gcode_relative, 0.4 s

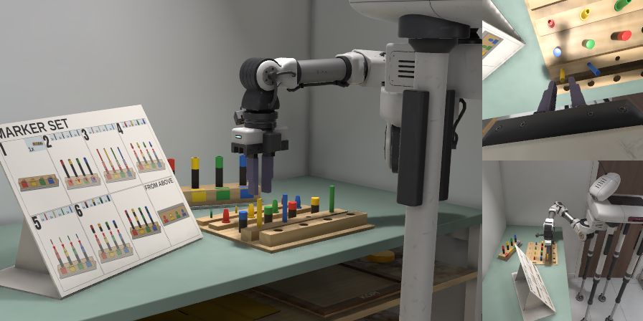R 547 91 109, -1 0 -100, -1 -100 0, 24. Base. Camera -597 1136 429, 74 -65 -17, -66 -76 1

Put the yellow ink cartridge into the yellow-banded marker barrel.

G91 G1 X0.9 Y0.7 Z-12.5
